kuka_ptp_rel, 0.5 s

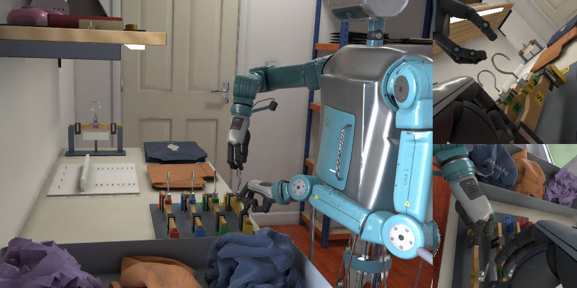R joints 76 64 -82 136 72 -72 19, 322 -204 204, -19 -25 -95, 56 77 -31, 24, tips 15 28 124, 24 66 125, 6 67 125. L joints 2 9 -56 110 -12 -34 15, 317 -119 85, 34 -38 -86, -58 64 -51, 0, tips 21 -45 80, 17 -51 125, 6 -43 75. Torso joints 375. Base. Camera 600 1128 548, -15 -97 -21, -99 14 4

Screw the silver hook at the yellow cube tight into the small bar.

R: PTP_REL {A1 2.66, A2 -6.22, A3 -1.36, A4 -9.37, A5 21.02, A6 -7.90, A7 -69.22}
R: GRIP(24.2)
L: PTP_REL {A1 -0.01, A2 -0.01, A3 0.02, A4 -0.21, A5 -0.01, A6 0.19, A7 0.04}
SET_torso({t1 0.9})
